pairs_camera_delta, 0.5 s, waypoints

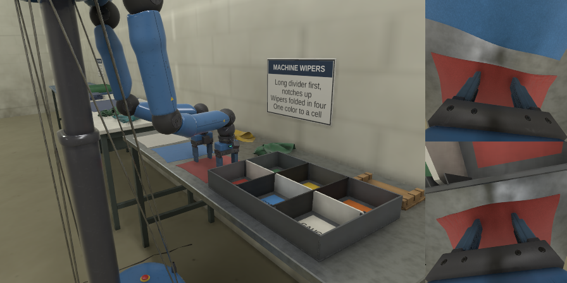R 63 116 1317, 4 96 29, -84 19 -51, 65. L -46 76 1471, 4 96 29, 83 -19 52, 65. Base. Camera 512, -5 -96 -29

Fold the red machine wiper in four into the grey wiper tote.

R: position x=+0 y=+5 z=+2 | L: position x=+1 y=+4 z=+1 rotation rx=+0.0 ry=+0.0 rz=-0.1 | base forward=+0 left=+0 turn_left=+0.0
